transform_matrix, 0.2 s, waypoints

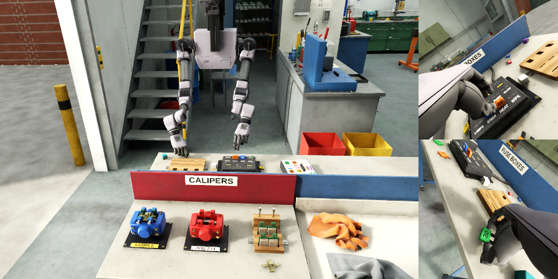R 615 -168 4, 0 0 -100, 82 57 0, 13, tips 14 26 108, 23 65 109, 5 44 70, -11 40 62, -27 38 57. L 674 157 105, 21 -13 -97, -96 18 -23, 21, tips 15 -29 124, 22 -65 125, 5 -64 125, -11 -40 64, -27 -37 57. Base. Camera 2130 165 884, -89 -10 -45, -10 99 -3
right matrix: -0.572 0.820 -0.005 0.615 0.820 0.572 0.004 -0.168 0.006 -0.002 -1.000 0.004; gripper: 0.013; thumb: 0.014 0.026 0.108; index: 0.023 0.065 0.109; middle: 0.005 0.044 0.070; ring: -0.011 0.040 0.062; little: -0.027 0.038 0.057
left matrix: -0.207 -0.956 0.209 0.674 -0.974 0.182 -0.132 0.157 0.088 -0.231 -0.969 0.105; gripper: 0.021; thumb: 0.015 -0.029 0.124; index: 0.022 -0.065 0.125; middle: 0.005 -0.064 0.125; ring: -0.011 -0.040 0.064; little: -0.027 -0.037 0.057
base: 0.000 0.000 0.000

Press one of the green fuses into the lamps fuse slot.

right matrix: -0.553 0.832 -0.048 0.616 0.831 0.555 0.043 -0.158 0.063 -0.016 -0.998 0.027; gripper: 0.000; thumb: 0.016 0.035 0.105; index: 0.022 0.056 0.106; middle: 0.005 0.044 0.068; ring: -0.011 0.040 0.059; little: -0.027 0.038 0.055
left matrix: -0.430 -0.851 0.302 0.653 -0.887 0.334 -0.320 0.114 0.172 -0.405 -0.898 0.111; gripper: 0.020; thumb: 0.015 -0.029 0.125; middle: 0.005 -0.065 0.124; ring: -0.011 -0.040 0.066; little: -0.027 -0.037 0.059
